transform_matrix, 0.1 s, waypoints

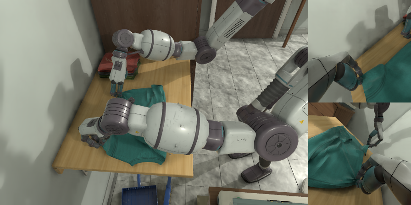R 802 -259 817, 20 -7 -98, 48 87 4, 0, tips 22 50 151, 31 70 154, 6 70 153. L 932 18 842, 6 -4 -100, -81 58 -7, 0, tips 22 -53 151, 30 -72 154, 6 -63 151. Base. Camera 827 501 1491, -17 -67 -72, -94 32 -7
right matrix: -0.853 0.483 0.200 0.802 0.480 0.875 -0.066 -0.259 -0.207 0.040 -0.978 0.817; gripper: 0.000; thumb: 0.022 0.050 0.151; index: 0.031 0.070 0.154; middle: 0.006 0.070 0.153
left matrix: -0.576 -0.815 0.061 0.932 -0.817 0.575 -0.037 0.018 -0.005 -0.071 -0.997 0.842; gripper: 0.000; thumb: 0.022 -0.053 0.151; index: 0.030 -0.072 0.154; middle: 0.006 -0.063 0.151
base: 0.000 0.000 0.000

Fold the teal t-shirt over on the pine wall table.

right matrix: -0.847 0.479 0.230 0.799 0.476 0.877 -0.074 -0.257 -0.237 0.047 -0.970 0.820; thumb: 0.024 0.069 0.144; index: 0.030 0.055 0.148; middle: 0.007 0.065 0.150
left matrix: -0.542 -0.836 0.080 0.927 -0.840 0.541 -0.043 0.021 -0.007 -0.091 -0.996 0.847; thumb: 0.024 -0.072 0.143; index: 0.029 -0.054 0.147; middle: 0.006 -0.062 0.150
